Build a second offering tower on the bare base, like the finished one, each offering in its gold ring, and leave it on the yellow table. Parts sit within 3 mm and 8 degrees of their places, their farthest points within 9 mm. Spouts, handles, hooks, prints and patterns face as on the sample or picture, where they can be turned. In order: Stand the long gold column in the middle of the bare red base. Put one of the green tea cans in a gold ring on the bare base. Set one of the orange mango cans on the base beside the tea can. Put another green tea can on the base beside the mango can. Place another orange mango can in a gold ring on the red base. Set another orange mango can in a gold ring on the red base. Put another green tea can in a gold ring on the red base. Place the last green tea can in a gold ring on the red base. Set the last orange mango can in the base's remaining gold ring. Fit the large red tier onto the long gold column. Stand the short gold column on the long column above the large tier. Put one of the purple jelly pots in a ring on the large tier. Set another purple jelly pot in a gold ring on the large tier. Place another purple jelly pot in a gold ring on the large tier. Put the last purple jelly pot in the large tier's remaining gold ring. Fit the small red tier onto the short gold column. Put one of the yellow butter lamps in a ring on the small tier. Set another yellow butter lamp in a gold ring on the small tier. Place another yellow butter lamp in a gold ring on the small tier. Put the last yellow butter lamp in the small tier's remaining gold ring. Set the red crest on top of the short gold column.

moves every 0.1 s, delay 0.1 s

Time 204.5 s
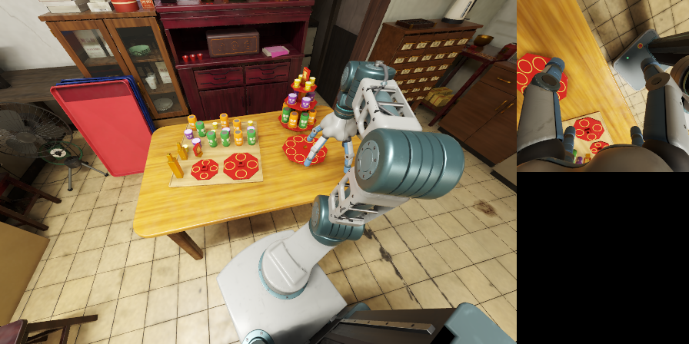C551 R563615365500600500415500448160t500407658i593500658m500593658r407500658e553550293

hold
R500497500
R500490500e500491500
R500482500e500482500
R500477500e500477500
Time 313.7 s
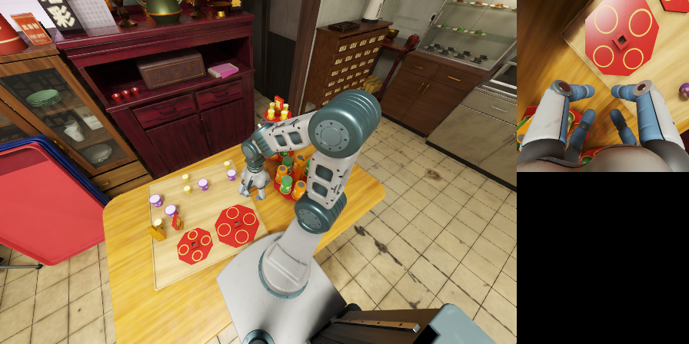C551 R495663351498600501452498588045t500468658i532500657m500532657r467500657e539549317

R465528462500504499500e466508506
R468530463500503499500e460510505
R472531470499502500500
R478529477499502500500
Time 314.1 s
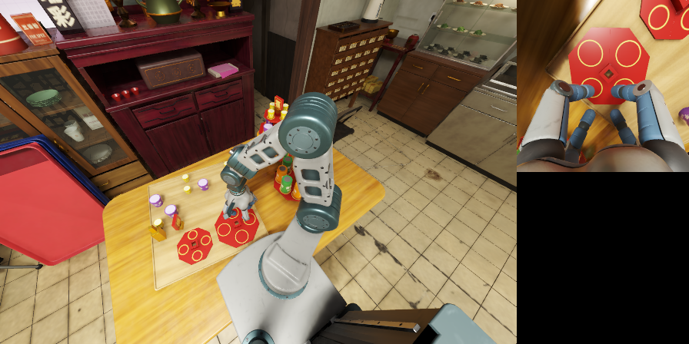C551 R481675335501600501457500590046t500468658i532500657m500532657r467500657e525553319

R488523486
R494516494
R499508499
R500503500
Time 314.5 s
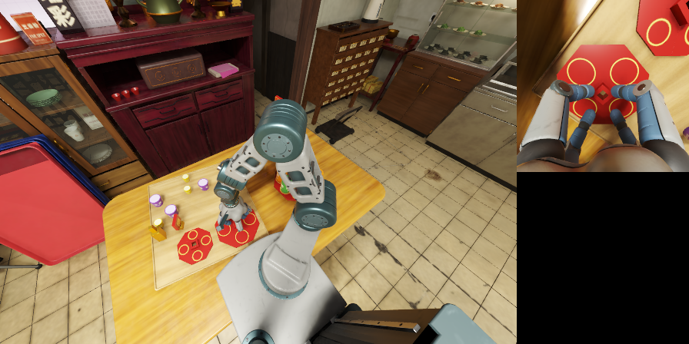C551 R477684330501600500458500591046t500468658i532500657m500532657r467500657e513557321

hold
hold
hold
R500505500
R500511500
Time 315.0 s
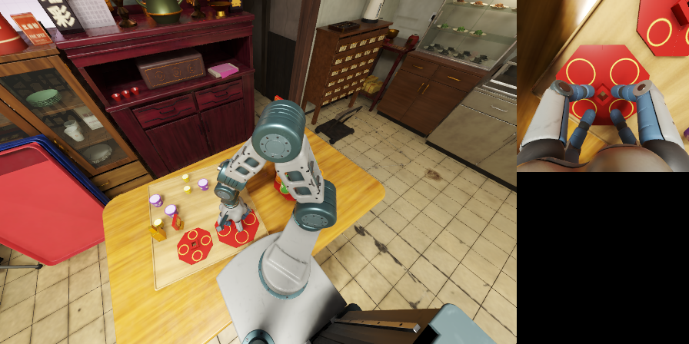C551 R476685330500600500458500591046t500468658i532500657m500532657r467500657e512557321

R500514500
R500513500t500501500i499500500r501500500
R501511500m500499501
R500508500
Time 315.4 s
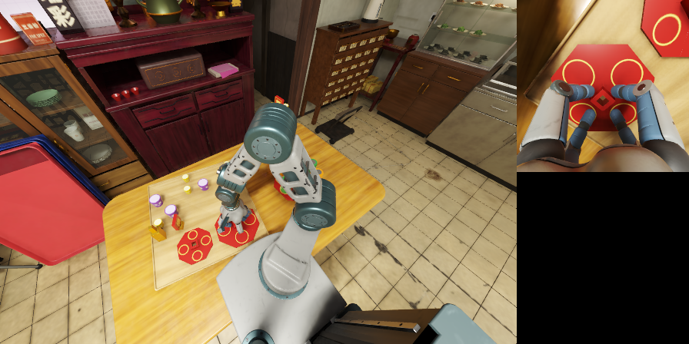C551 R476690330500600500458500591045t500468658i532500657m500532657r467500657e507560322

R500504500
R500501500
hold
Rt500506500i495500500m500494500r505500500
hold
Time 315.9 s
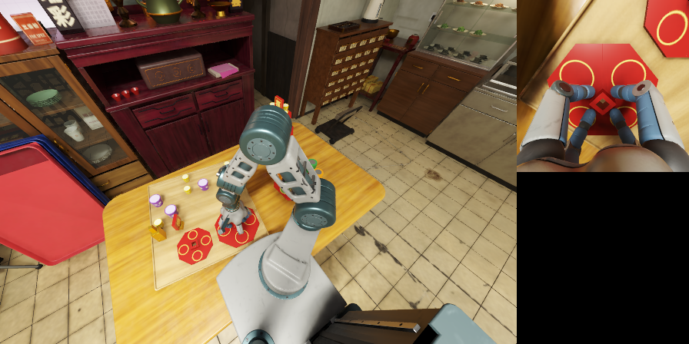C551 R476692330500600500458500591044t500468658i531500657m500531658r468500657e505561323

Rt500506500i495500500m500494500
Rt500506500i495500500m500494500r505500500
Rt500506500i495500500m500494500
Rt500500499i495500500m500499499r505500500
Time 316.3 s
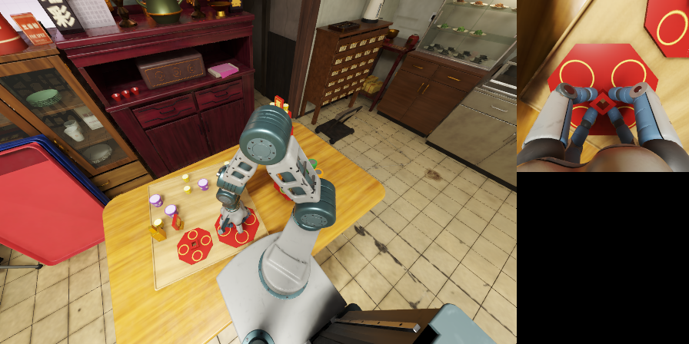C551 R477692330500600500458500591031t500475658i526500658m500526658r473500657e506561323

Rt500506497i493500497m500490495r507500497
Rt500516492i479500489m500476487r521500489
Rt500524487i467500479m500464478r532500480
Rt500525486i465500477m500462476r534500478
Ri466500478
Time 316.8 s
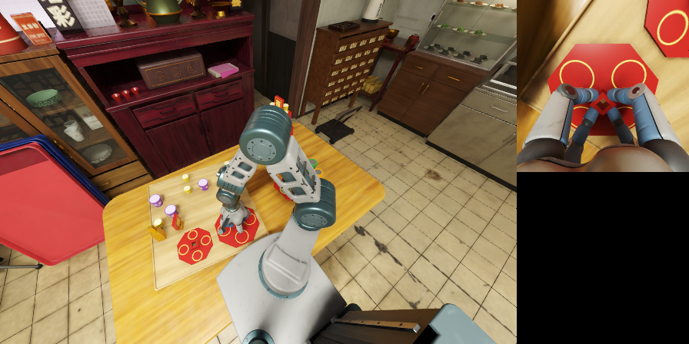C551 R477692330500600500458500591028t500477657i523500657m500524658r476500657e505561323

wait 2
R500496500
R500491501
R502481502
R505472504500499501500
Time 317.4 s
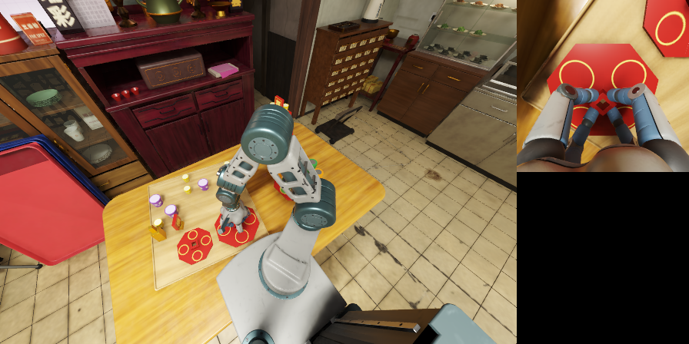C551 R477690330500600500458500591027t500477657i523500657m500524658r477500657e507560322

R512463509
R519457514500499500500
R525457519500498499500
R530460523500497499500
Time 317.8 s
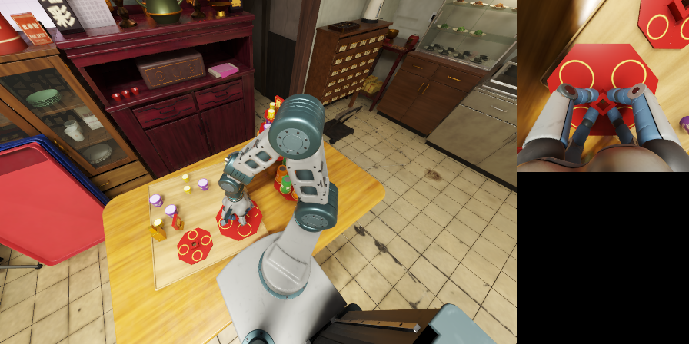C551 R482673335499600500457500590027t500477657i523500657m500524658r477500657e528551318

R533464526500497499500
R536467527500497500500
R537470528500496500500
R538472529500496499500
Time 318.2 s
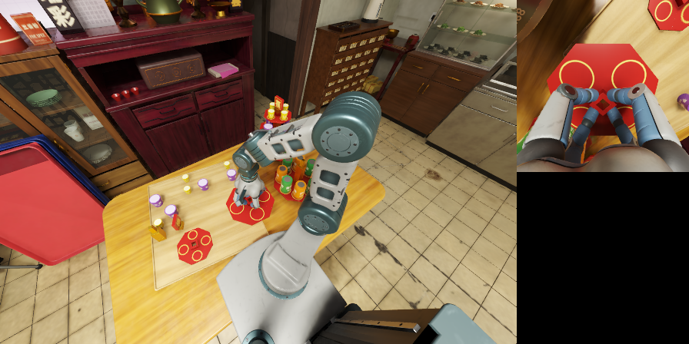C551 R495660344499600500453500588027t500477657i523500657m500524658r477500657e542549313

R539475530500496499500
R540477531501496499500
R541478531501496499500
R541479531500497499500
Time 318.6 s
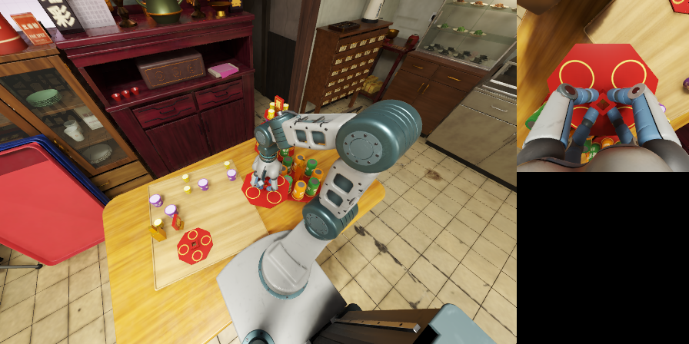C551 R513648358499600500447499585027t500477657i523500657m500524658r477500657e551549306

R541480532500497499500
R541482533501496499500
R542483533501496500500
R542486532500497500500
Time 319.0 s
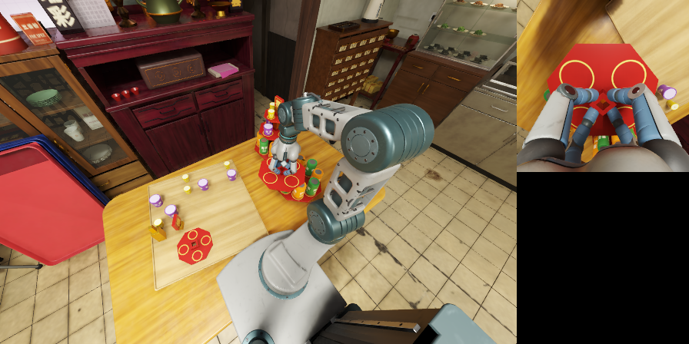C551 R528641370499600500443499582027t500477657i523500657m500524658r477500657e552549307

R542490532500497499500e507504519
R541495532501497499500
R535504526
R525513520
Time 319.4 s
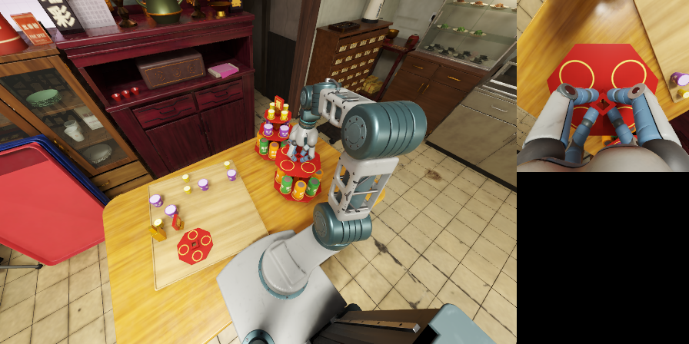C551 R546637383499600500439500579027t500477657i523500657m500524658r477500657e555551315

R513515512
R505513505
R501507501
hold
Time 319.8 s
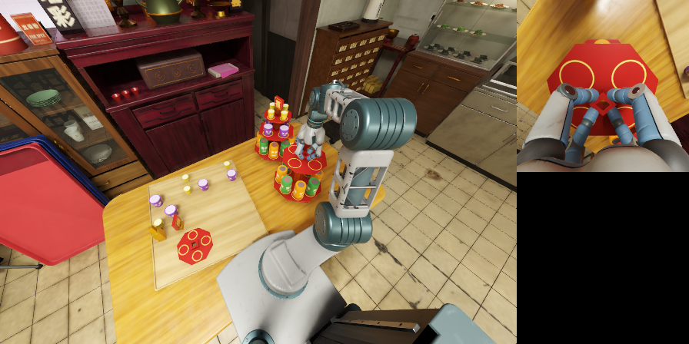C551 R553642389499600500439499579027t500477657i523500657m500524658r477500657e556553321

hold
R499503499
R499506499500499500500
R499507500
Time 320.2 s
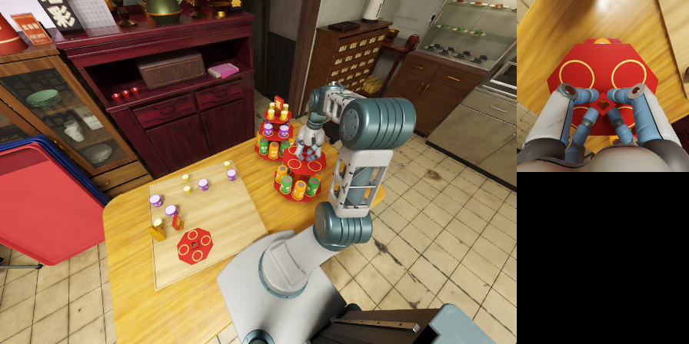C551 R553643389500600501439499579027t500477657i523500657m500524658r477500657e556553321

R500506500
R500506499t500523487i465500477r534500478
R500506499
hold
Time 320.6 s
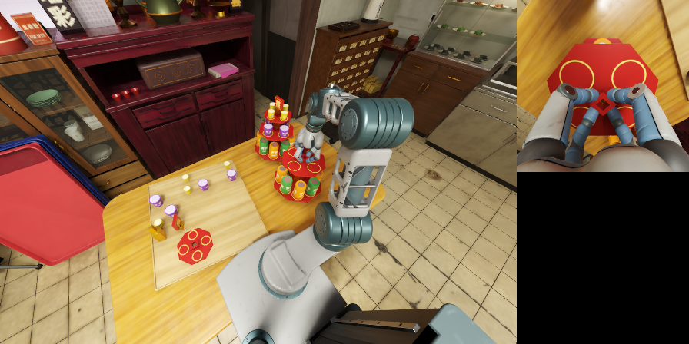C551 R553646389500600501438499579027t500477657i523500657m500524658r477500657e556553322

R500501500
hold
hold
R500504500
R500509500
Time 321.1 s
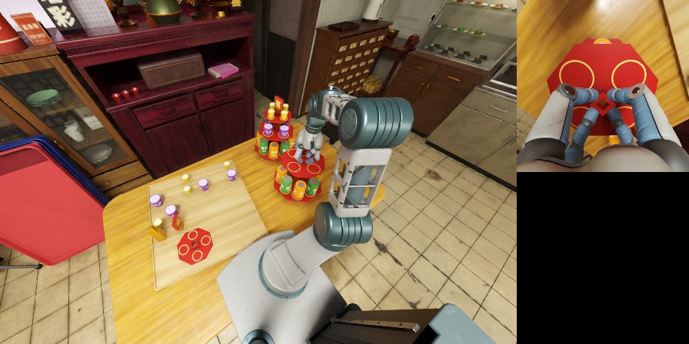C551 R553647389500600501438499579027t500477657i523500657m500524658r477500657e556553322

R500513500
R500513500
R500511500
R500508500
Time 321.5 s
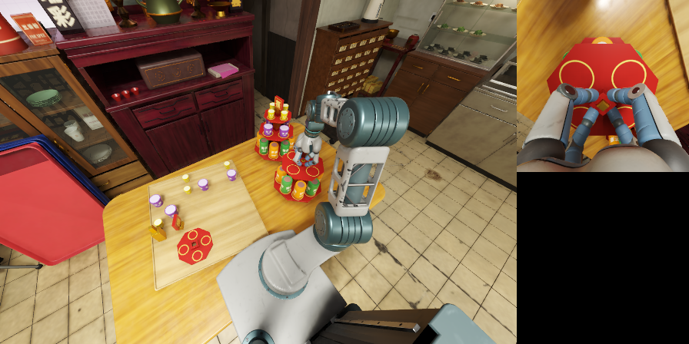C551 R553653389500600501438499579027t500477657i523500657m500524658r477500657e556554324

R500505500
R500504500t500518492i473500484m500471484r527500485
Rt500506498i490500496m500490496r510500496
Rt500499500i501500500m500501500r499500500
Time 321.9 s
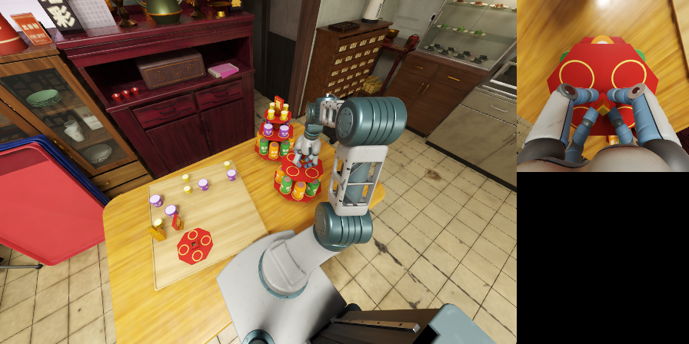C551 R553655389500600501438499579028t500477657i523500657m500524658r476500657e556555326

Rt500497500i503500500m500503500r497500500
Rt500495500i505500500m500505500r495500500
Rt500493500i507500500m500507500r493500500
Rm500505499r495500500
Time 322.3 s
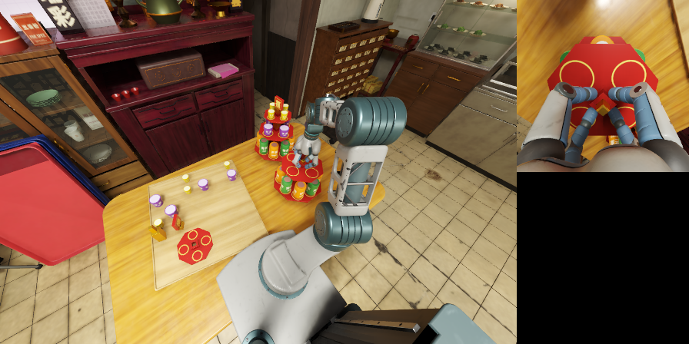C551 R553655389500600501438499579036t500473657i527500657m500528658r472500657e556555326

Rt500497500i503500500
hold
hold
R500496500
R500490500
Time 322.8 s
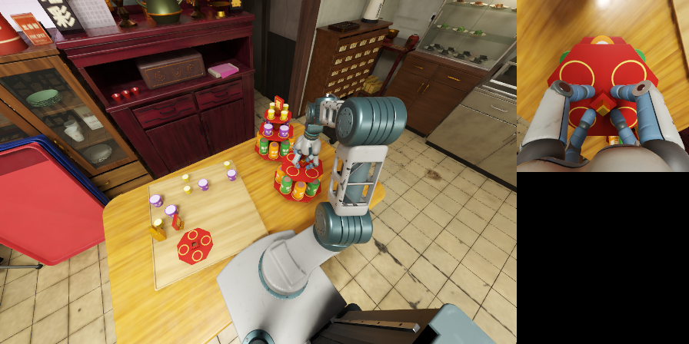C551 R553655389500600501438499579045t500468657i531500658m500532657r468500657e556555326

R500480500
R499473500t500499500i501500500r499500500
R494472497
R487477494500501500500
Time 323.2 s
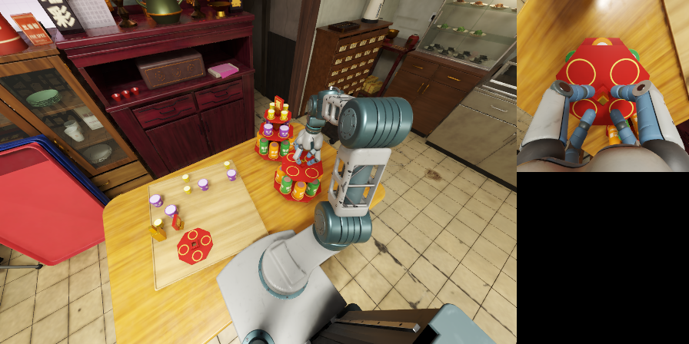C551 R552645389500600501438499579045t500468657i532500658m500532657r468500657e555553321

R474484489
R462490483500501500500
R453495479499502500500
R450498477
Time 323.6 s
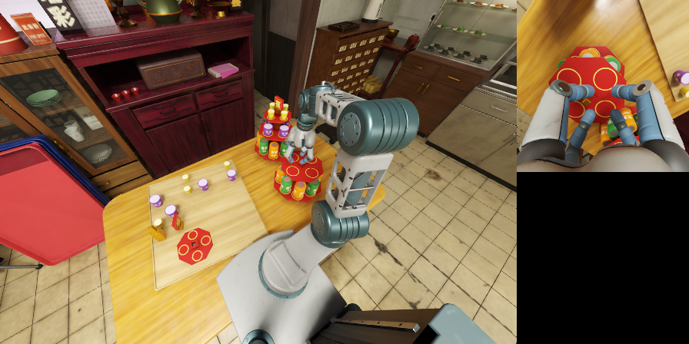C551 R541640383500600501440499580046t500467657i532500658m500532657r467500657e553551316

R449500476499502500500
R449501476500502500500
R448503477500502501500
R448504477499502501500
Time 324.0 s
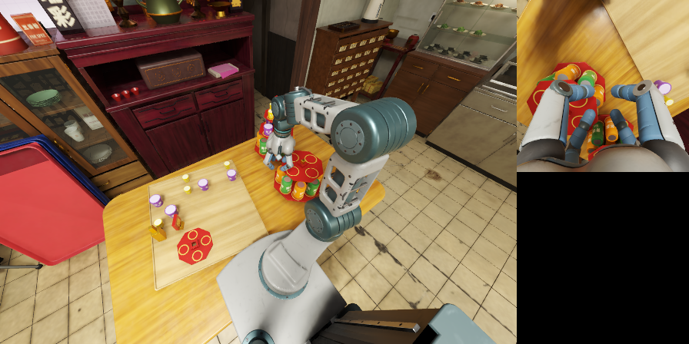C551 R519640373500600501442499582046t500467657i532500658m500532657r467500657e549549312

R449504477499503501500
R449504476
R449504476500502500500
R449505477500502500500
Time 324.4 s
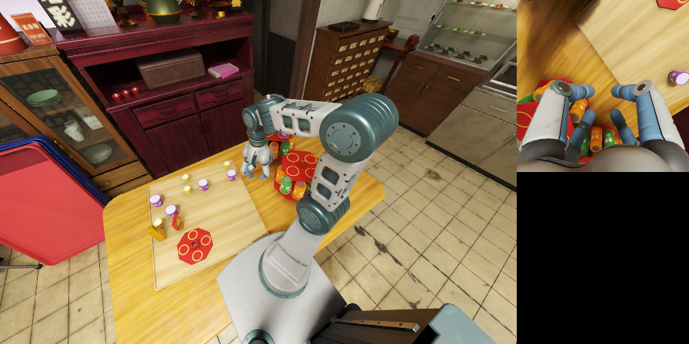C551 R498642363500600501445499584046t500467657i532500658m500532657r467500657e544549313

R449506477499503501500
R449505477499503501500
R449505477
R449506477500502501500e469506511
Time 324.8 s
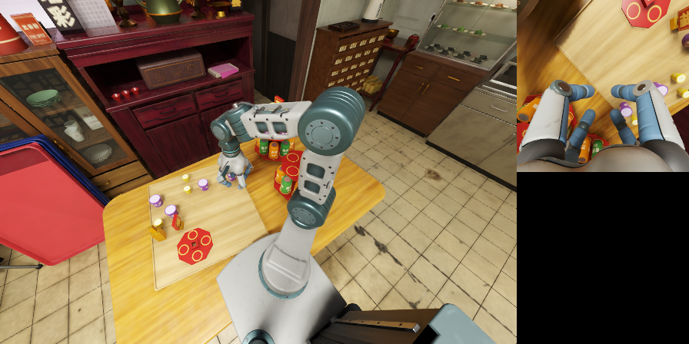C551 R476644353500600501449500586046t500467657i532500658m500532657r467500657e534549318

R449507477500503501500e466507509
R450506476e463508506
R449506477499502501500
R450508477499502501500
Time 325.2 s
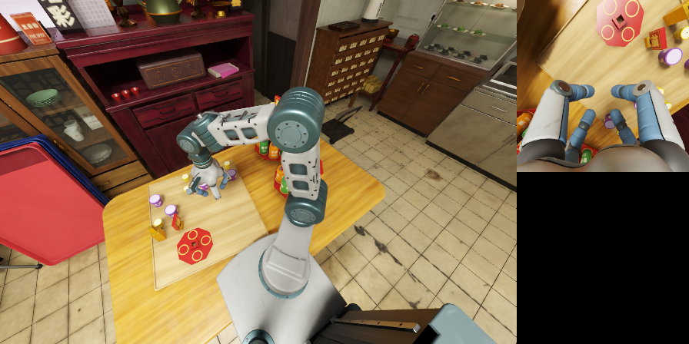C551 R455647343500600501451500587046t500467657i532500658m500532657r467500657e520552322

R450508477500502501500
R449508477500503500500
R450508477
R450510478500502501500
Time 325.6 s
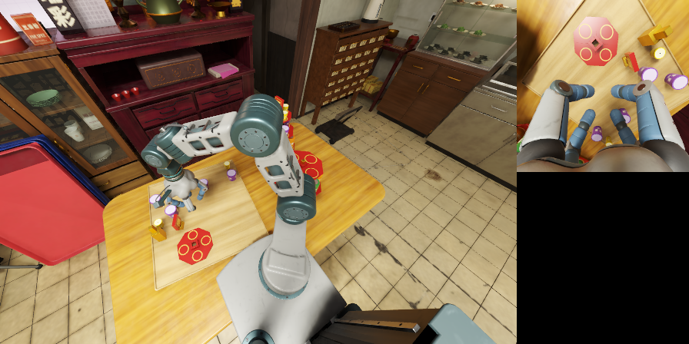C551 R433650333501600500455500589046t500467657i532500658m500532657r467500657e501556323

R450510477500502501500
R450511477500502501500
R450513477
R452515478500501501500
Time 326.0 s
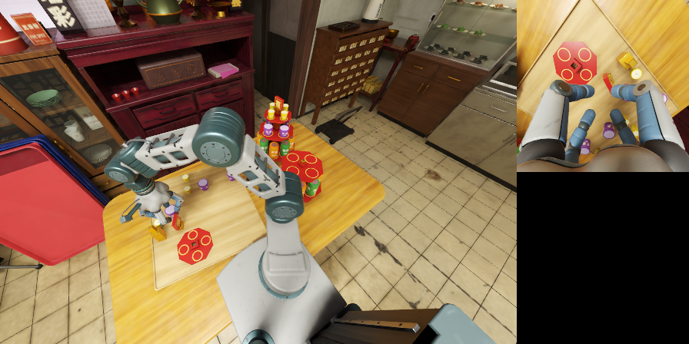C551 R412655323501600500457500590046t500467657i532500658m500532657r467500657e482561321

R458517481e462523492
R466518485e469522493
R480516491e479514495
R490512495
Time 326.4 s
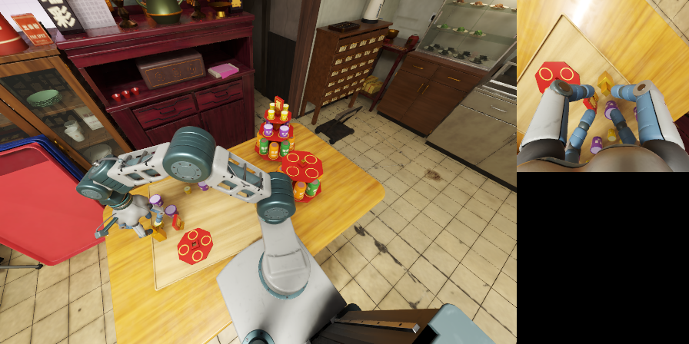C551 R396662315501600500458500591046t500467657i532500658m500532657r467500657e464571318

R497506499
hold
hold
hold
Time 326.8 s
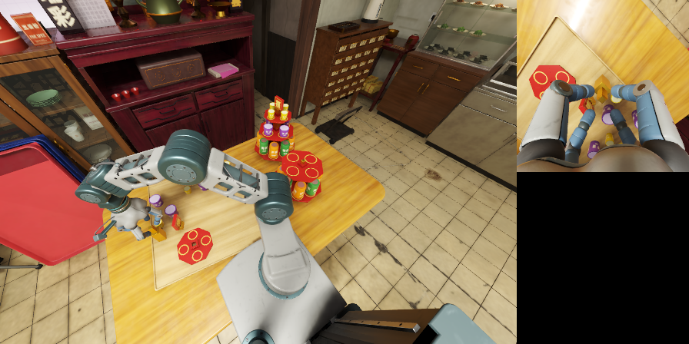C551 R395664315500600500458500591046t500467657i532500658m500532657r467500657e462572317

R501508500
R502517501
R502524501
R501525501
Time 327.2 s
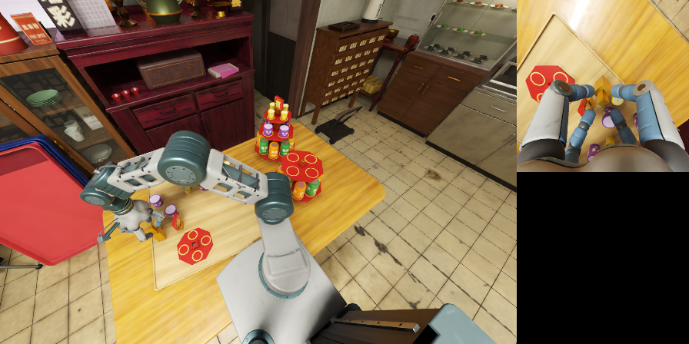C551 R395670315500600500458500591046t500467657i532500658m500532657r467500657e461574317

R500524500
R499521500t500501500i499500500
R500517500t500504499i494500498m500495499r505500499
R501512500t500501500i499500500m500501500r500500501
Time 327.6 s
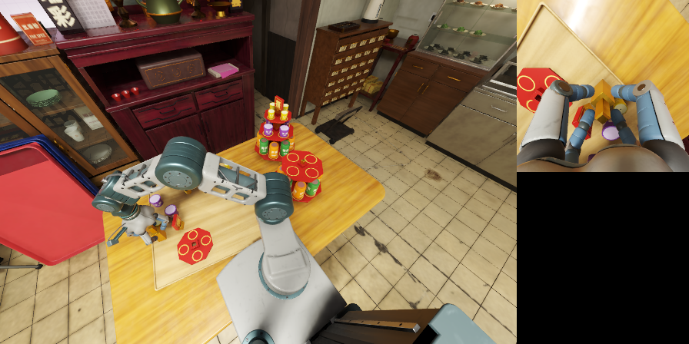C551 R395678315500600500458500591045t500468657i532500658m500532657r467500657e458577317

R501506500m500500501r501500500
hold
R500500500
Rt500505500i495500500m500495500r505500500
Ri495500500m500494500
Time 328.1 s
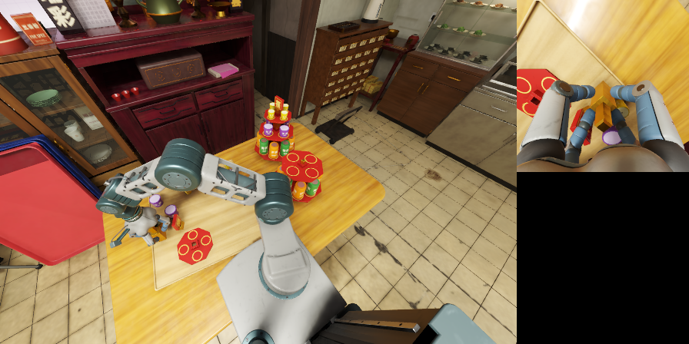C551 R395681315500600500458500591043t500469657i531500657m500531658r469500657e457578317

Rt500505500i495500500m500494500
Rt500505500i495500500m500494500r505500500
Rt500505500i495500500m500494500r505500500
Rt500505500i495500500m500494500r505500500
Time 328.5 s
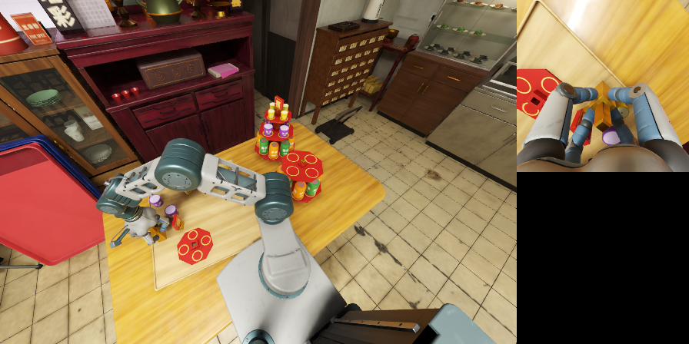C551 R395681315500600500458500591030t500476658i525500658m500525658r475500657e457578317

Rt500504498i494500498m500493497r506500498
Rt500513493i480500490m500479489r520500490
Rt500522487i468500480m500467479r532500480
Rt500524486i465500477m500464476r535500477
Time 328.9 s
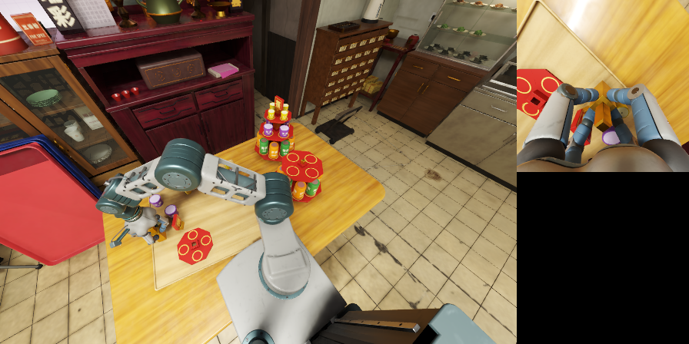C551 R395681315500600500458500591026t500477657i522500657m500523658r477500657e457578317

Rt500523487
Rr534500478
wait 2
R500495500
R500489500
R500479500
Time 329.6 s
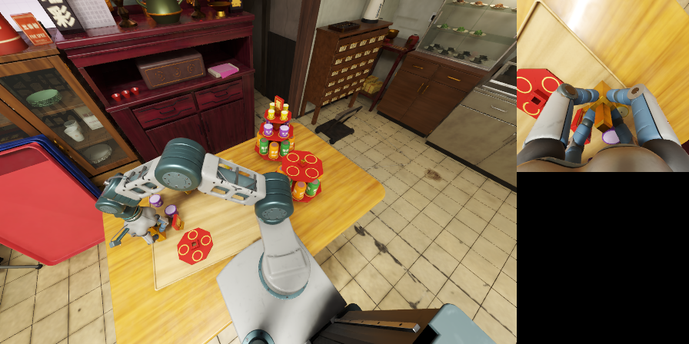C551 R395679315500600500458500591025t500478656i522500657m500522658r477500657e457578317

R500470500
R501460501
R505454502500499500500
R517456507
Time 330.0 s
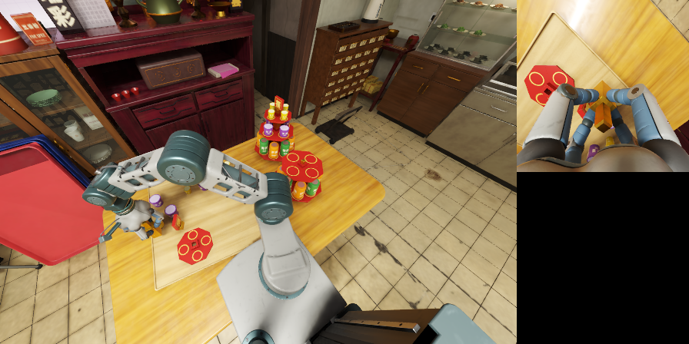C551 R395666315499600500458500591025t500478656i522500657m500522658r477500657e461573317

R530463514500499499500
R541470519500499499500e542482509
R546476521500498500500
R549480523500497500500
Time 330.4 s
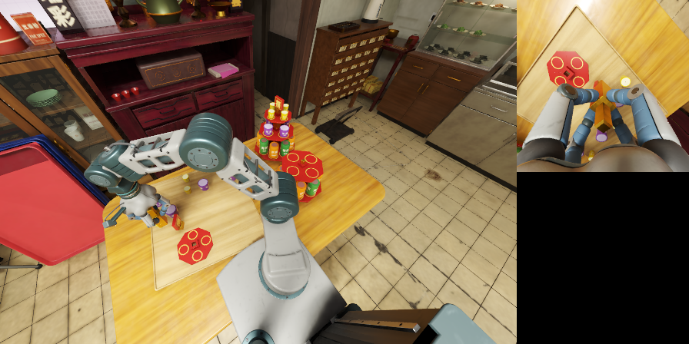C551 R409651321499600500456500590025t500478656i522500657m500522658r477500657e475564319

R550483523
R551487523500498499500
R552488524500497499500
R552489524500497499500
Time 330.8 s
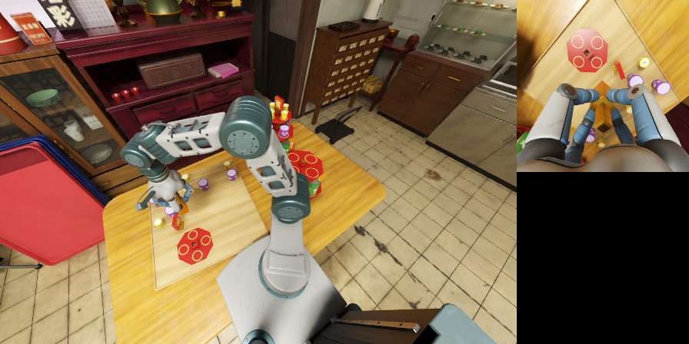C551 R430644331499600500453499588025t500478656i522500657m500522658r477500657e496556322

R551490524500498499500
R551490524500498499500
R552490524500498500500
R552490524501498500500
